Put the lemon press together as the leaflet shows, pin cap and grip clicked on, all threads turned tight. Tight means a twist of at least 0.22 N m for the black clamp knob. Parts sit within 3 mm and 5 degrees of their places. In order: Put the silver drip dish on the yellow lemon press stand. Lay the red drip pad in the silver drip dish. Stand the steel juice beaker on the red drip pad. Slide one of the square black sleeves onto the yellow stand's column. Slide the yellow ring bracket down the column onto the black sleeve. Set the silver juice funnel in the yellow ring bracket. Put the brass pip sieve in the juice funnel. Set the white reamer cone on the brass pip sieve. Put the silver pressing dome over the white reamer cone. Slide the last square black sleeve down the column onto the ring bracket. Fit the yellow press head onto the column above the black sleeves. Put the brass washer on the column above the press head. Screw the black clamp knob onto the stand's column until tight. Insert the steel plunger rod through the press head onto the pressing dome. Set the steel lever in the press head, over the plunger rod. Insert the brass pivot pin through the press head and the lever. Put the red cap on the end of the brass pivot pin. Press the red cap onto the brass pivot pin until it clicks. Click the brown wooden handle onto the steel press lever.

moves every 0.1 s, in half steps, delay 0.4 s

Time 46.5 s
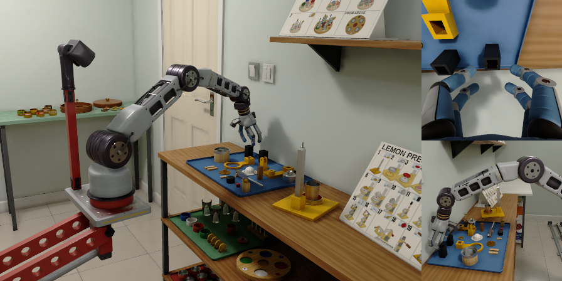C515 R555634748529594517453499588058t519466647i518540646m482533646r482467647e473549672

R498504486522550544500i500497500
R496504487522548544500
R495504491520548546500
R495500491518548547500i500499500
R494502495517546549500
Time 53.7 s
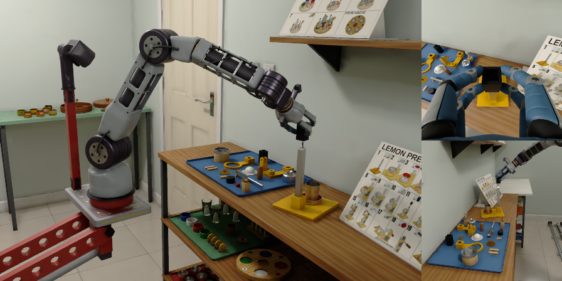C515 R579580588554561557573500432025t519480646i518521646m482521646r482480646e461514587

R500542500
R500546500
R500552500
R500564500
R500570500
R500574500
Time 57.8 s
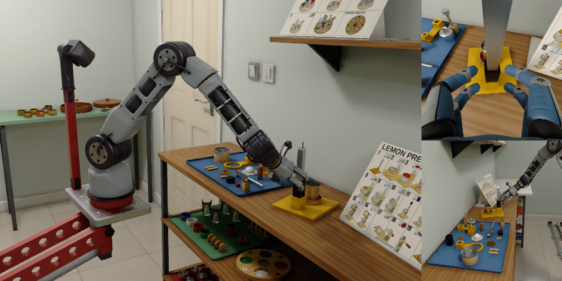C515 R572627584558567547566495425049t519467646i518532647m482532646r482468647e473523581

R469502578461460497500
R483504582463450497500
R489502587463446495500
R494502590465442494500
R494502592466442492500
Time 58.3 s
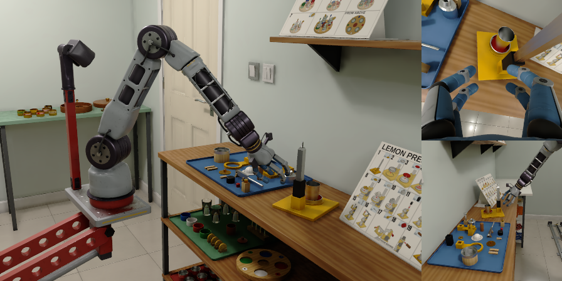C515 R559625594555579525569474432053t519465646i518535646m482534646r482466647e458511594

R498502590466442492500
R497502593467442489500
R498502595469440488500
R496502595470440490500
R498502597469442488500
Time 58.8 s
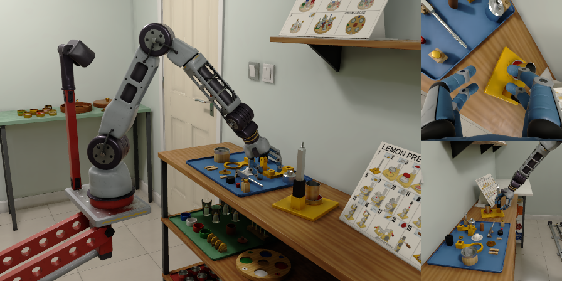C515 R556626616548584524588455482053t519465646i518535646m482534646r482466647e456510604

R499502599471442488500
R495500602471440488500
R495500602471440488500
R494500604473440485500
R495504606474440485500
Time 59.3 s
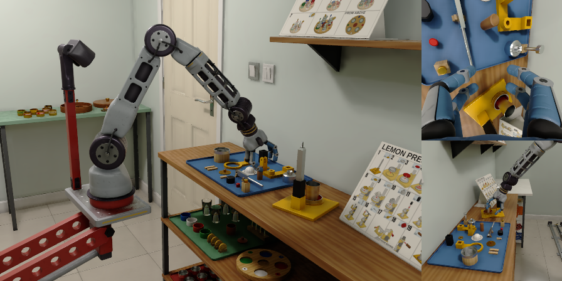C515 R556627640544587523577450539053t519465646i518535646m482534646r482466647e458510613

R493502607474440485500
R491504607473440485500
R489504608473440485500
R488506612473440485500
R487510615473440485500
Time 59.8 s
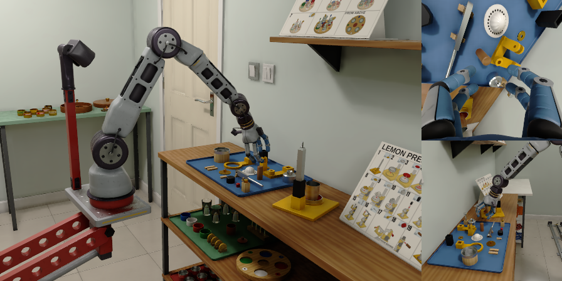C515 R555627666541588524539459582053t519465646i518535646m482534646r482466647e459512624

R485516622471440488500
R485524624472444490500
R484530620473450494500
R486528598479460494500
R489522574484470496500
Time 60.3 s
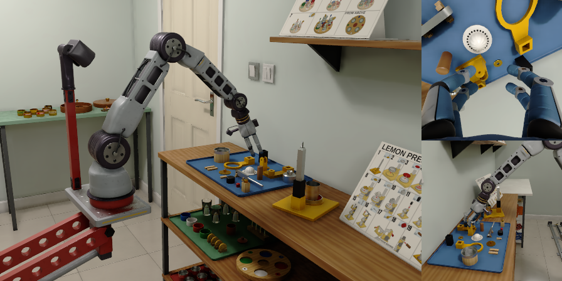C515 R552629694540589523487480597053t519465646i518535646m482534646r482466647e462517638

R494512542493484498500
R496506516498494499500
hold
hold
hold
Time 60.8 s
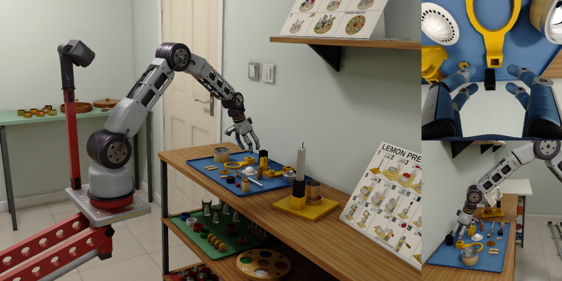C515 R549635719536591519452500588053t519465646i518535646m482534646r482466647e465527654

R501500502 B500499500
R499500504
R496500507 B499497499
R492500509 B499496499
R491500511 B500494498
R490502516500498500500 B500494498
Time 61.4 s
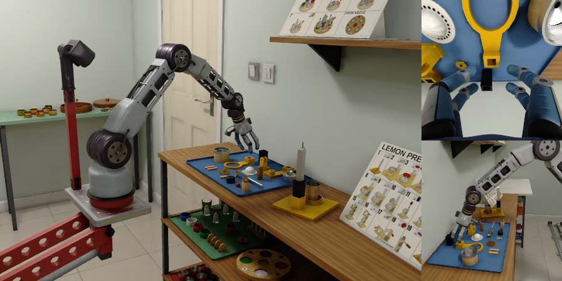C515 R549635719537591520451501587053t519465646i518535646m482534646r482466647e465528655

R489500520 B499493498
R486498523 B499491498
R483500526 B499490497
R482500529500498500500 B499489497
R480500531 B499488497
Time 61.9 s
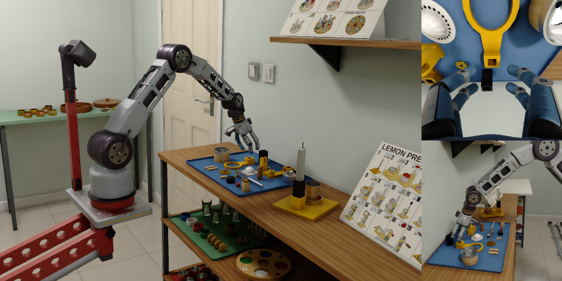C515 R549635719537591520451501587053t519465646i518535646m482534646r482466647e466528654

R479500534 B499486497
R475500535 B499486496
R474502537500498500500 B499485496
R472500540 B498484495
R472498540500498500500 B498483495
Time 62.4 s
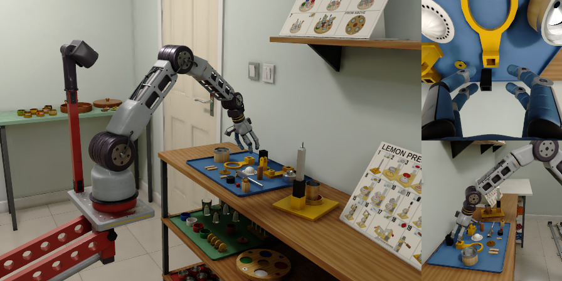C515 R549635720536591520451501587053t519465646i518535646m482534646r482466647e468529652

R471500542 B499483495
R471500542500498500500 B499483496
R470500545 B499482495
R470500545500496500500 B499482495
R470504545 B499482495
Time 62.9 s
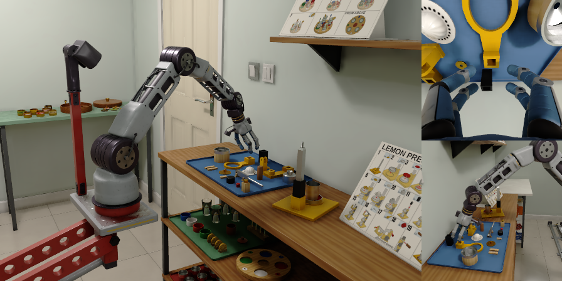C515 R549635719537591520452501587053t519465646i518535646m482534646r482466647e470530648

R467498543 B499482495
R468500545500498500500 B499481495
R468500545 B499481495
R468500545 B499482495
R469500543501498502500 B499482495
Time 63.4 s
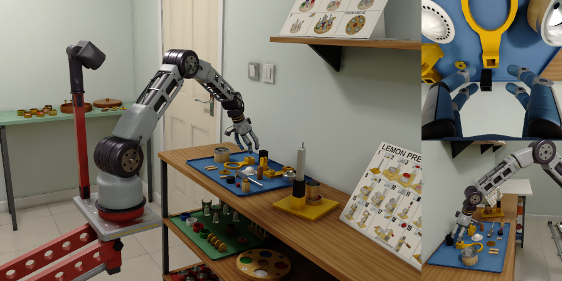C515 R549635720537591520451501587053t519465646i518535646m482534646r482466647e473532644

R469498543 B499483495
R472500540500498500500 B500483496
R470500540 B500484496
R474502537500498500500 B499484496
R473500535 B499485495
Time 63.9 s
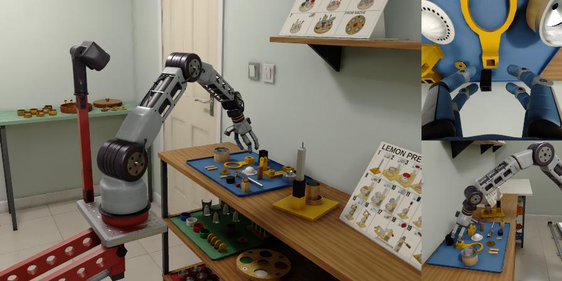C515 R548635720536591519451501587053t519465646i518535646m482534646r482466647e476535640

R474500533500498500500 B500486496
R476500532500498500500 B500487496
R478500530 B500488497
R480500525500498500500 B500489497
R484500524 B500490498
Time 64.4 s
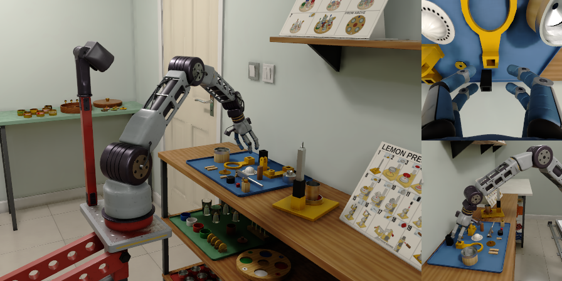C515 R549635720536591519452501588053t519465646i518535646m482534646r482466647e479538636

R486500521 B500491498
R487502519 B500492498
R490500514 B500494498
R491500511 B500495498
R494500508
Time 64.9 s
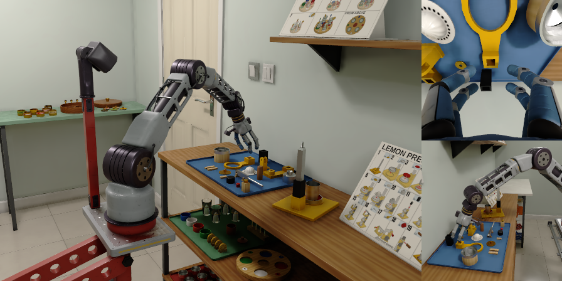C515 R549635720536591519451501587053t519465646i518535646m482534646r482466647e481541633

B500498500
R499500502
hold
hold
hold
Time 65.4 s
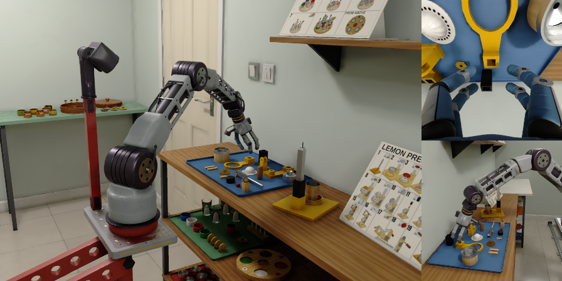C515 R549635720536591519452501588053t519465646i518535646m482534646r482466647e482542632

R501526498t500499500i500501500m500501500r500499500
R503548497
R503546497
hold
hold
hold
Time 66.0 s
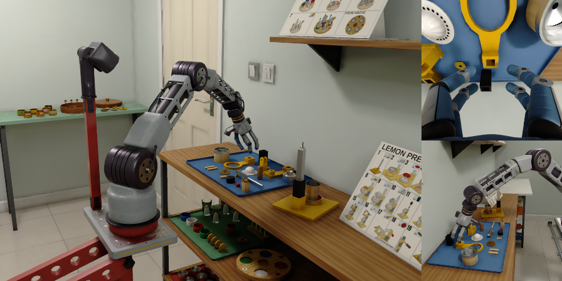C515 R548636720536591519452501587054t519465646i518535646m482535646r482465647e482543632

hold
hold
R499500502
hold
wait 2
R502524499t500501500i500498500m500499500r500502500
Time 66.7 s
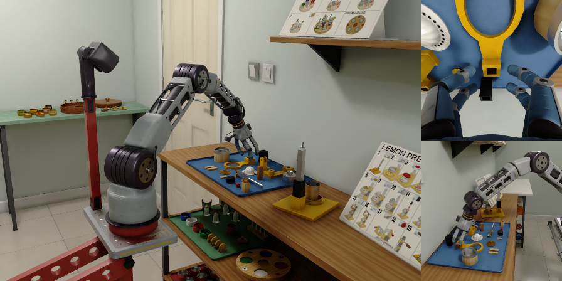C515 R549642720536591519452501587055t519465646i518535646m482535646r482465647e483545634

R502546499t500505500i500495500m500496500r500505500
R502550499
R500528500t500505500i500495500m500496500r500505500
Rt500505500i500495500m500496500r500505500
Rt500505500i500495500m500496500r500505500
Rt500505500i500495500m500496500r500505500
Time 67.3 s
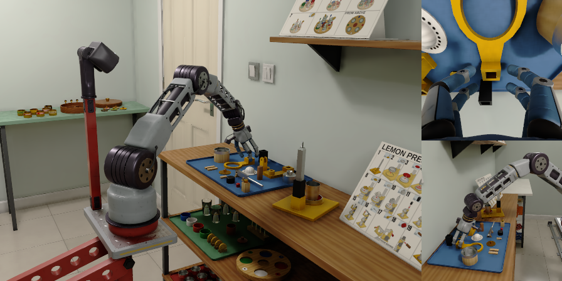C515 R549647720536591519452501587052t519466646i518534646m482534646r482467647e484547635

Rt500505500i500495500m500496500r500505500
Rt500505500i500495500m500496500r500505500
Rt500499500i500500501m500496501r500502500
Rt500501500i500499500m500500501
Rt500512496i500483494m500486495r500516494
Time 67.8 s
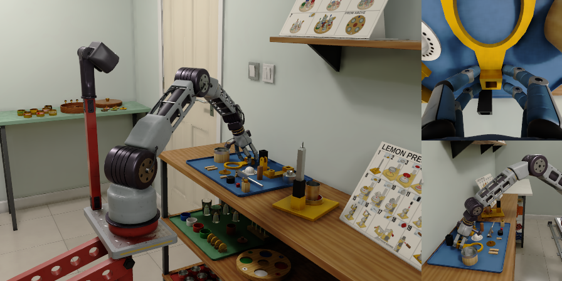C515 R549650720536591519452501587036t519474647i518526646m482528646r482474647e484549636

Rt500523491i500469486m500471487r500531486
R500498500t500529487i500459479m500461480r500540479
R500492500i500461480m500462481
R500482500r500538480
R500472500
R503458489501508502500
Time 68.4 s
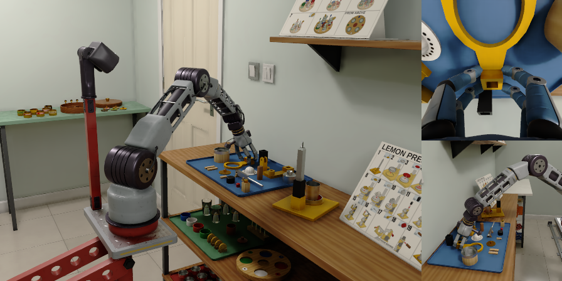C515 R549650720536591519452501587030t519478646i518524646m482524646r482478646e484549636

R510446472501520504500
R521436446500534508500
R530436420499548511500
R535440402498560513500
R534444393497564511500
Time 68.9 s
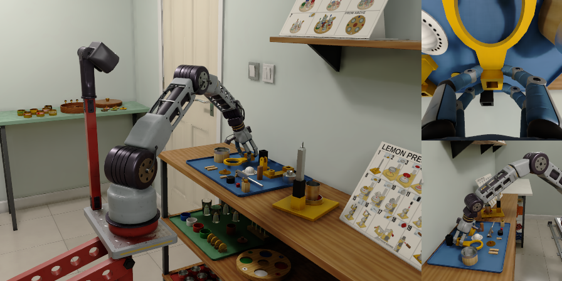C515 R549644718536591518454500589029t519478646i518524646m482524646r482478646e483546634

R534448391495564512500
R531450390495564510500
R532454392495566510500
R530454393494566508500
R528456393494566508500
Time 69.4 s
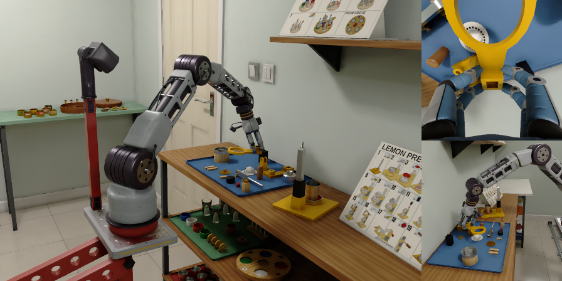C515 R557629696533594502498498600029t519478646i518524646m482524646r482478646e485536624

R526456394494564506500
R526456394492564507500
R525454396491564505500
R524454399489566503500
R522452399488566502500
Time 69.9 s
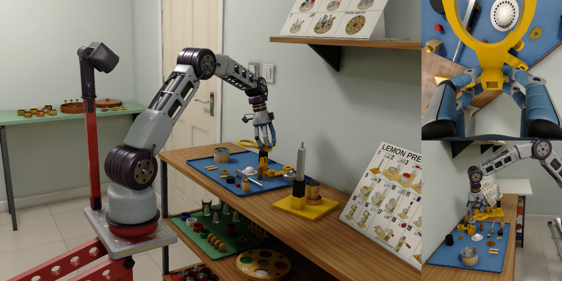C515 R563618669521596483552503585029t519478646i518524646m482524646r482478646e489530614

R520454402488564502500
R518452402487564500500
R519452404487564498500
R520452406484564496500
R520450408484562496500
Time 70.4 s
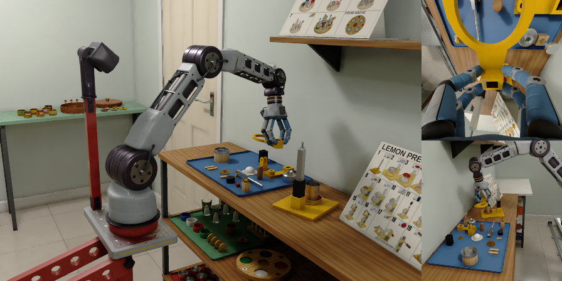C515 R569606642505595468589511544029t519478646i518524646m482524646r482478646e494527604

R519454411482562495500
R519454411482562495500
R519456413483562493500
R523460411487560491500
R526466413493558490500
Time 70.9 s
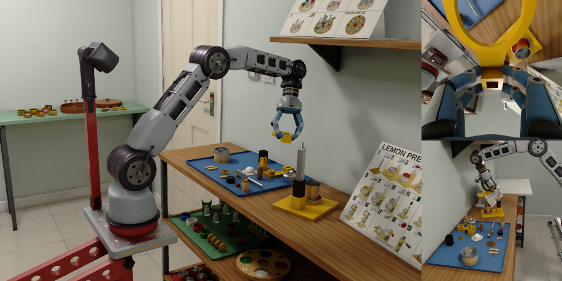C515 R573594618487591460599510490029t519478646i518524646m482524646r482478646e500527596

R527480423501550489500
R524494441509538489500
R516502464512524492500
R507502483507510496500
hold
